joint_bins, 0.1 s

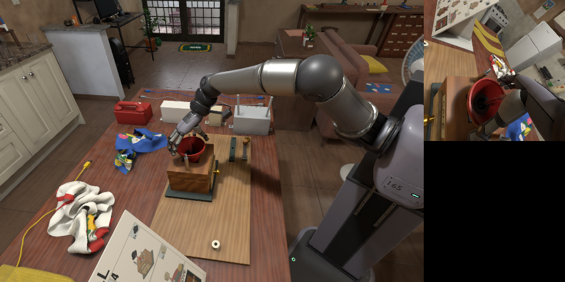R joints 135 12 -73 94 84 -64 -92, 387 -527 1030, 0 4 -100, 97 -24 -1, 81, tips 12 -21 98, 18 100 98, 3 100 100, -10 100 96. Torso joints 752. Base. Camera 713 -104 1501, -54 -54 -65, -70 72 -1

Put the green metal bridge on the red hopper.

130 126 125 127 125 126 132 255 128 128 128 128 128 128 128 128 128 128 128 128 128 128 128 128
